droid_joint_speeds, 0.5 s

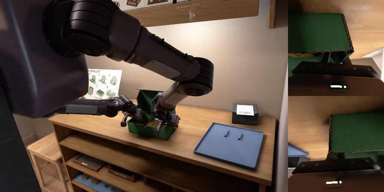R joints 52 33 -96 75 -13 -42 103, 594 -154 828, 63 -2 -78, 1 100 -2, 9. L joints 20 6 -48 65 22 -49 24, 604 60 835, 64 8 -76, 4 99 14, 33. Torso joints 867. Base. Camera -259 -533 1368, 79 50 -35, 49 -86 -12

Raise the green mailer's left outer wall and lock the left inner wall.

[0.00, 0.00, 0.00, -0.01, 0.00, 0.01, 0.00, 1.00, -0.05, 0.05, 0.10, 0.06, -0.15, 0.05, 0.09, 1.00, 0.002, 0.000, 0.000, 0.000]
